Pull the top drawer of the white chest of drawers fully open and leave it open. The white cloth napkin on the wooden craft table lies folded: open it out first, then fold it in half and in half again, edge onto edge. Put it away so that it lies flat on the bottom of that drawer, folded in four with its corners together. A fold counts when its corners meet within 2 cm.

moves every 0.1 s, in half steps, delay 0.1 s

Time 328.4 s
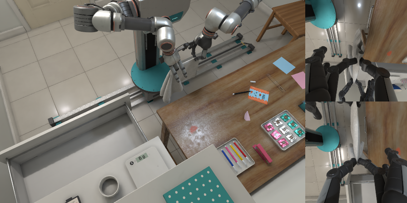C560 R532720426523596513549500413000t500493645i523577645m500510646r477577645e435654436 L562720442476596487549500413000t500511643i523422645m500497641r477423645e634670509

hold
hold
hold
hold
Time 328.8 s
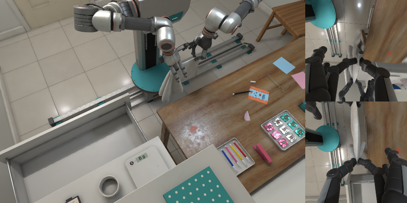C560 R532720426523596513549500413000t500493645i523577645m500510646r477577645e435654436 L562720442476596487549500413000t500511643i523422645m500497641r477423645e634670509

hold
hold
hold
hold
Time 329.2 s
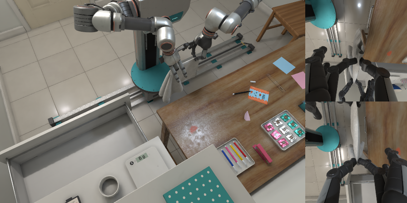C560 R532720426523596513549500413000t500493645i523577645m500510646r477577645e435654436 L562720442476596487549500413000t500511643i523422645m500497641r477423645e634670509

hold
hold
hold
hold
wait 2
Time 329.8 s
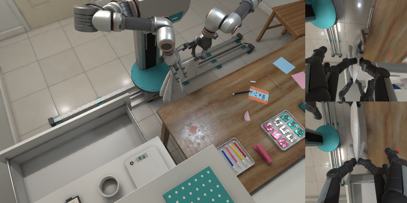C560 R532720426523596513549500413000t500493645i523577645m500510646r477577645e435654436 L562720442476596487549500413000t500511643i523422645m500497641r477423645e634670509

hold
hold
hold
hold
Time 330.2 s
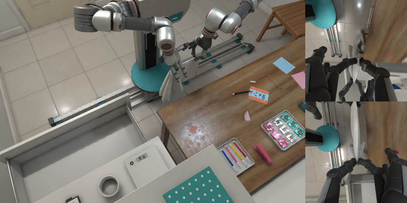C560 R532720426523596513549500413000t500493645i523577645m500510646r477577645e435654436 L562720442476596487549500413000t500511643i523422645m500497641r477423645e634670509

R500498498 L502498500
R506488491497502497500 L506490491498500500500
R513478481495502497500 L513480483495500497500
R520470470491502496500 L522470470491498494500
R526466461489504495500 L528464462489496493500
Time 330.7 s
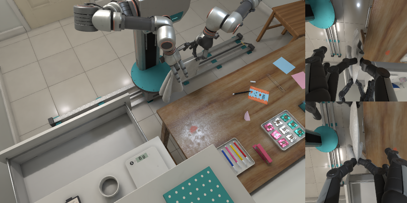C560 R533718424525596511548498412000t500493645i523577645m500510646r477577645e436653437 L563718440477596485549498413000t500511643i523422645m500497641r477423645e634669509

R533470450489504493500e527486500 L533472448489496495500
R539482442487504493500 L538482439487496495500
R541492436487504493500 L539492435487496493500
R539498433487504493500t500522487m500467481 L539496435487496493500
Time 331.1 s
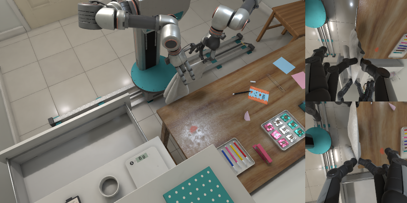C560 R540712413529596503546488412000t500494645i523577645m500510646r477577645e441651436 L571712430482596476551489415000t500511643i523422645m500497641r477423645e632667508

R536500437487504493500t500525484m500463476 L536500439487496493500
R532502444489504495500t500528482m500459472e533502492 L534502445489496493500
R530502452491504496500t500531479m500455467e530500495 L528502451491498496500
R525502459491502496500t500534476m500452461e524504494 L525502459491498496500
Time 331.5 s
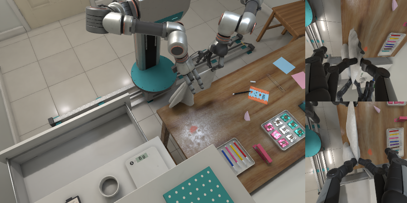C560 R549712399533594494543480412000t500494645i523577645m500510646r477577645e449652433 L579712416488594469553479418000t500511643i523422645m500497641r477423645e629668505

R521502466493502496500t500533476m500453462e518506494 L519504466493498496500
R514502475495502497500t500530479m500456467e514506495 L514502475495498497500
R508500485t500526484i500496502m500462475r500496502e507504498 L508500485
Rt500520489m500469483e502500500
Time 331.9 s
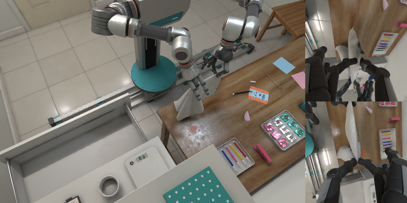C560 R553712392536593489541474412000t500494645i523577645m500510646r477577645e454654432 L583712408490593464553474419000t500511643i523422645m500497641r477423645e627670503

Rt500518491i500498501m500472486r500498501 L500500500498500500500
Ri500501500r500501500
Ri500502499m500472485r500502499
Rt500519490i500502499r500503499
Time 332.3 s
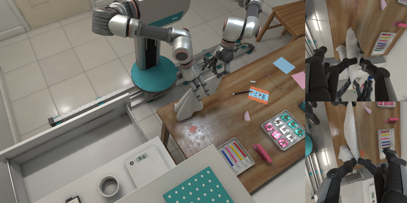C560 R554712391536593489541474412000t500494645i523574647m500510647r477574647e454654432 L584712408491592463553473420000t500511643i523422645m500497641r477423645e627670502

Ri500502499
hold
Rt500517491i500503499m500474486r500502499
Rt500503496i500511495m500489493r500510495
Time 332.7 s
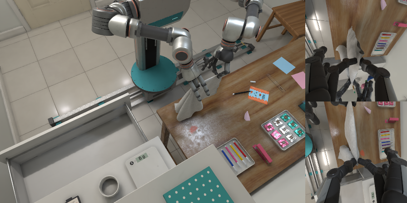C560 R554712391536593489540474412000t500494645i523577646m500510647r477577646e454654432 L584712408491592463553473420000t500511643i523422645m500497641r477423645e627670502

Rt500484500i500514492m500510499r500516491
Rt500475500i500522485m500520500r500521486
Rt500473500m500524501r500516488
Rt500483500m500516501r500511491
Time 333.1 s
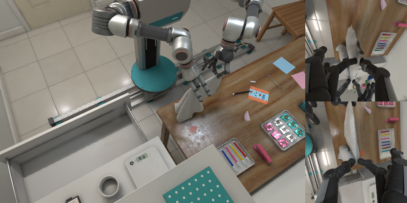C560 R554712391536593489540474412013t500484645i523590638m500516645r477591638e454654432 L584712408491592463553473420000t500511643i523422645m500497641r477423645e627670502

Ri500506496m500506500r500506495
hold
hold
hold
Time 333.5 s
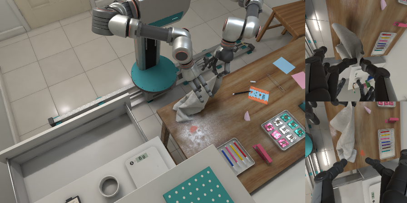C560 R554712391536593489540474412045t500468645i523602629m500531646r477602629e454654432 L584712408491592463553473420000t500511643i523422645m500497641r477423645e627670502

hold
hold
hold
hold
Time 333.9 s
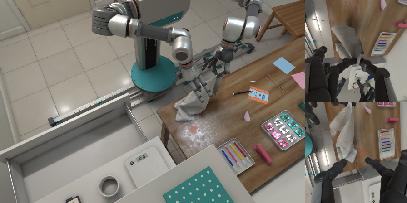C560 R554712391536593489540474412045t500467645i523603629m500531646r477603629e454654432 L584712408491592463553473420000t500511643i523422645m500497641r477423645e627670502

hold
hold
R496498499 L500492500499500498500
R484490496 L498478500498498493500
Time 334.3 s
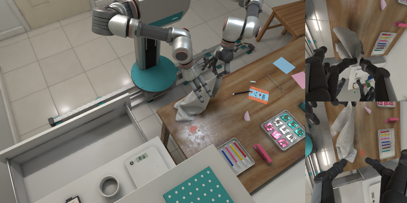C560 R554712391536593489540474412045t500467645i523603629m500531646r477603629e454654432 L584712408491592463553473420000t500511643i523422645m500497641r477423645e627670502

R469480492 L494460501495498488500
R451474488500502498500 L490442500490498481500
R446476487504504493500 L490432500489498477500
R449488491508508485500e439512506 L492428498489496477500
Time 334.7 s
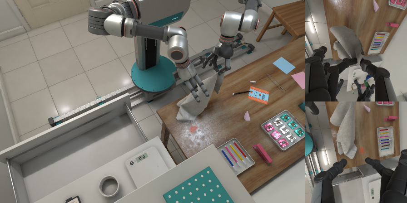C560 R548708389536592488540473412045t500467645i523603629m500531646r477603629e449654433 L583704407500591459551465422000t500511643i523422645m500497641r477423645e623664503

R457502498511510482500 L493428496489496477500
R468510504513512481500 L492430498489496477500
R478516507514512479500 L492434498489498479500
R480518507514512479500 L494438499489498479500e462458513
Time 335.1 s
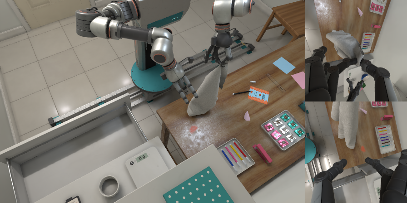C560 R539707388546589492532475409045t500467645i523603629m500531646r477603629e435658434 L582690407514587453547452426000t500511643i523422645m500497641r477423645e614653505

R480518507514512479500 L494446499490498481500e464464512
R480518507512512478500 L494458499493498486500e471474509
R482520508512512478500 L498472500496498491500
R482520508514512479500 L500486500
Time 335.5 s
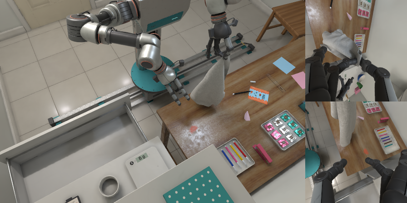C560 R534711390560580495518481403045t500467645i523603629m500531646r477603629e424665434 L581676407528580447539440430000t500511643i523422645m500497641r477423645e607646507

R482518508513512481500
R482518508511512480500 L500500500498500500500
R482518508512512478500
R482518508511512480500
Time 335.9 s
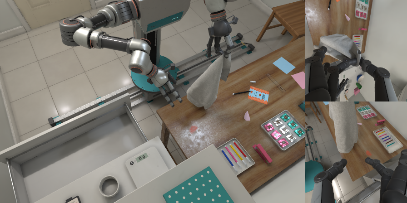C560 R530715392572570496506488401045t500467645i523603629m500531646r477603629e414672436 L581675406530579446539438431000t500511643i523422645m500497641r477423645e606645507

R482516506511510482500e468524515
R486514507510508484500
R488510505507506487500
R491510504507506489500
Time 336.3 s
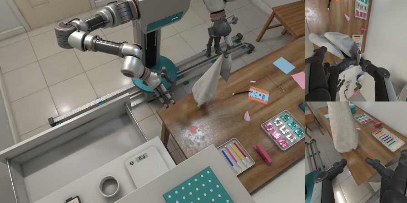C560 R527718393580559495497496400045t500467645i523603629m500531646r477603629e406679439 L581675406530579446539438431000t500511643i523422645m500497641r477423645e606645508

R493508502504504493500
R498504501503502497500
hold
hold
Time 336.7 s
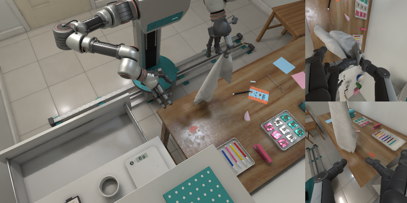C560 R525720394583555495494500400045t500467645i523603629m500531646r477603629e403682440 L581675406530579446539438431000t500511643i523422645m500497641r477423645e606645508

hold
hold
hold
hold
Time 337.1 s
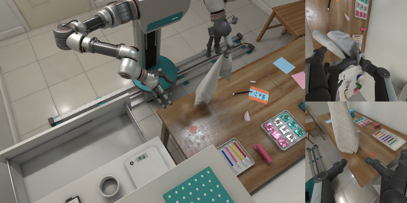C560 R525720394583555495494500400045t500467645i523603629m500531646r477603629e403682440 L581675407530579446539438431000t500511643i523422645m500497641r477423645e606645508

hold
hold
hold
hold
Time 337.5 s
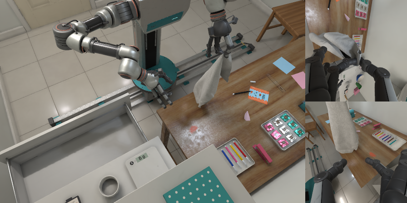C560 R525720394583555495494500400045t500467645i523603629m500531646r477603629e403682440 L581675406530579446539438431000t500511643i523422645m500497641r477423645e606645508

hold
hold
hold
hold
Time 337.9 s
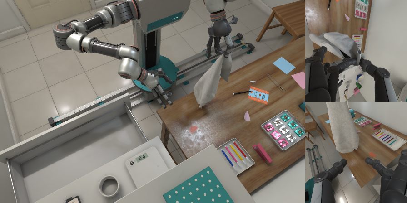C560 R525720394583555495494500400045t500467645i523603629m500531646r477603629e403682440 L581675406530579446539438431000t500511643i523422645m500497641r477423645e606645508

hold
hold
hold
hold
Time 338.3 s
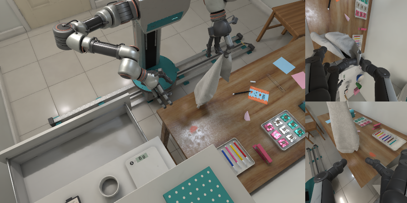C560 R525720394583555495494500400045t500467645i523603629m500531646r477603629e403682440 L581675406530579446539438431000t500511643i523422645m500497641r477423645e606645508

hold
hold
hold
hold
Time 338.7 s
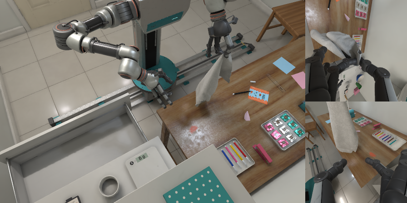C560 R525720394583555495494500400045t500467645i523603629m500531646r477603629e403682440 L581675406530579446539438431000t500511643i523422645m500497641r477423645e606645508

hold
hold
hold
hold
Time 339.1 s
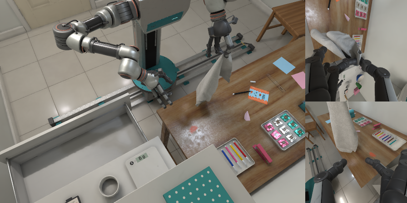C560 R525720394583555495494500400045t500467645i523603629m500531646r477603629e403682440 L581675406530579446539438431000t500511643i523422645m500497641r477423645e606645508

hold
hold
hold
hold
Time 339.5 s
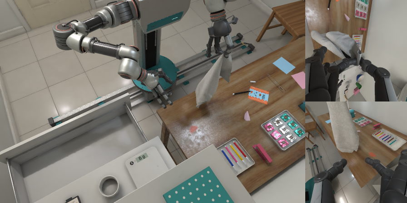C560 R525720394583555495494500400045t500467645i523603629m500531646r477603629e403682440 L581675406530579446539438431000t500511643i523422645m500497641r477423645e606645508

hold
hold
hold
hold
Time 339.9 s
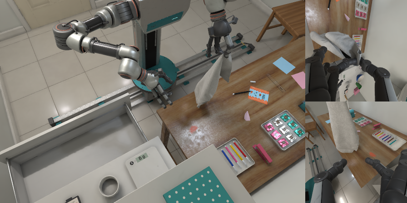C560 R525720394583555495494500400045t500467645i523603629m500531646r477603629e403682440 L581675406530579446539438431000t500511643i523422645m500497641r477423645e606645508

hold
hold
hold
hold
